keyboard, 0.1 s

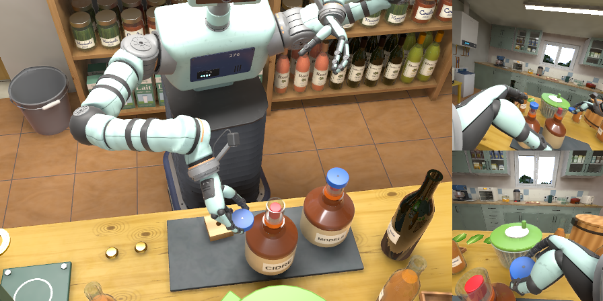R 27 861 524, 66 73 -14, -21 0 -98, 28, tips 13 10 104, 13 64 105, 6 37 53. L 209 741 878, -59 49 -64, -67 15 73, 81, tips 13 10 103, 18 -89 104, 3 -89 105. Base. Camera 1085, 0 77 63, 100 1 0

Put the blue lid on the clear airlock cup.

R> d7 r8 w3 x15
